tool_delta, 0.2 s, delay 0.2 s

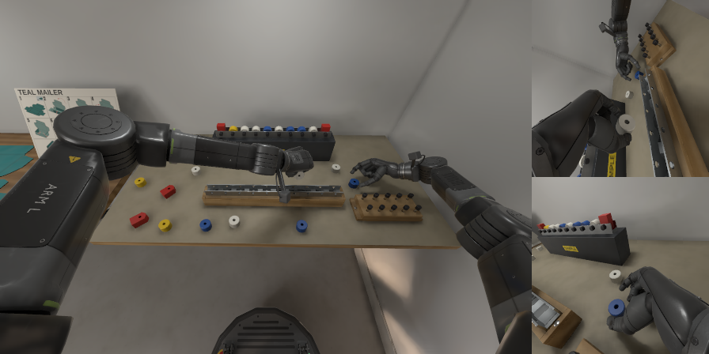R 360 545 500, -74 67 -12, -16 0 99, 35, tips 15 12 124, 15 81 125, 6 44 74, -10 40 66, -21 39 60. L 111 463 450, 7 88 48, -94 21 -26, 18, tips 15 -24 125, 15 -68 125, 6 -45 63, -10 -43 56, -22 -42 51. Base. Head 0 45. Camera 586, 0 73 68, 100 0 0

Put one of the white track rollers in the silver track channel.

R500500499500500500501t500500500i500500500m500500500r500500500l500500500 L548438502495495534485t502479495i503520494m500500500r500501500l501500500 B500500500
